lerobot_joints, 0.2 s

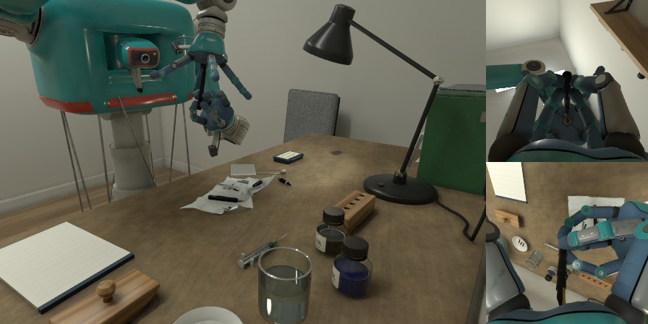R joints 102 24 -84 91 96 -98 27, 419 -46 246, 8 -32 -95, 52 82 -23, 126, tips 0 -105 99, 104 0 100, 0 104 100, -104 0 101. L joints 13 4 -30 94 -49 37 28, 419 -50 236, 30 -83 47, 76 -9 -65, 10, tips 0 12 121, 12 0 121, 0 -12 121, -12 0 121. Torso joints 441. Camera 930 -500 315, -63 72 -31, 75 66 -1
{"right_j1.pos": 102.4, "right_j2.pos": 23.7, "right_j3.pos": -83.9, "right_j4.pos": 90.8, "right_j5.pos": 96.3, "right_j6.pos": -98.0, "right_j7.pos": 26.8, "right_grip.pos": 100, "right_thumb_x.pos": 0.0, "right_thumb_y.pos": -104.8, "right_thumb_z.pos": 99.0, "right_index_x.pos": 103.9, "right_index_y.pos": 0.0, "right_index_z.pos": 100.5, "right_middle_x.pos": 0.0, "right_middle_y.pos": 103.9, "right_middle_z.pos": 100.4, "right_ring_x.pos": -103.8, "right_ring_y.pos": 0.0, "right_ring_z.pos": 100.5, "left_j1.pos": 12.9, "left_j2.pos": 4.0, "left_j3.pos": -29.7, "left_j4.pos": 94.1, "left_j5.pos": -49.0, "left_j6.pos": 37.3, "left_j7.pos": 27.8, "left_grip.pos": 8, "left_thumb_x.pos": 0.0, "left_thumb_y.pos": 12.0, "left_thumb_z.pos": 120.8, "left_index_x.pos": 11.8, "left_index_y.pos": 0.0, "left_index_z.pos": 120.8, "left_middle_x.pos": 0.0, "left_middle_y.pos": -11.5, "left_middle_z.pos": 120.6, "left_ring_x.pos": -11.8, "left_ring_y.pos": 0.0, "left_ring_z.pos": 120.6, "t1.pos": 441.2}

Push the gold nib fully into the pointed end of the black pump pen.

{"right_j1.pos": 102.1, "right_j2.pos": 23.8, "right_j3.pos": -84.1, "right_j4.pos": 90.9, "right_j5.pos": 96.1, "right_j6.pos": -97.8, "right_j7.pos": 26.8, "right_grip.pos": 100, "right_thumb_x.pos": 0.0, "right_thumb_y.pos": -104.9, "right_thumb_z.pos": 98.9, "right_index_x.pos": 104.6, "right_index_y.pos": 0.0, "right_index_z.pos": 99.1, "right_middle_x.pos": 0.0, "right_middle_y.pos": 105.1, "right_middle_z.pos": 99.2, "right_ring_x.pos": -104.7, "right_ring_y.pos": 0.0, "right_ring_z.pos": 99.4, "left_j1.pos": 12.9, "left_j2.pos": 4.0, "left_j3.pos": -29.7, "left_j4.pos": 94.1, "left_j5.pos": -49.0, "left_j6.pos": 37.3, "left_j7.pos": 27.8, "left_grip.pos": 0, "left_thumb_x.pos": 2.0, "left_thumb_y.pos": -10.0, "left_thumb_z.pos": 104.9, "left_index_x.pos": -18.1, "left_index_y.pos": 2.0, "left_index_z.pos": 95.9, "left_middle_x.pos": 6.0, "left_middle_y.pos": 15.4, "left_middle_z.pos": 99.7, "left_ring_x.pos": 14.2, "left_ring_y.pos": 2.0, "left_ring_z.pos": 101.6, "t1.pos": 441.2}
